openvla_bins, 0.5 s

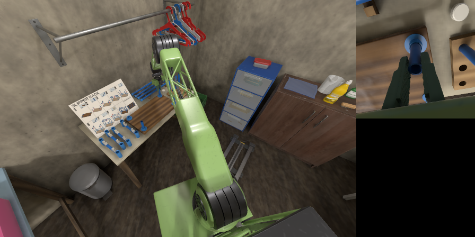R -182 -268 1294, 0 66 75, 61 -59 52, 18. Base. Camera 890, 0 -66 -75

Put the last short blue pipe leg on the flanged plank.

128 127 127 128 128 128 94 128 128 128
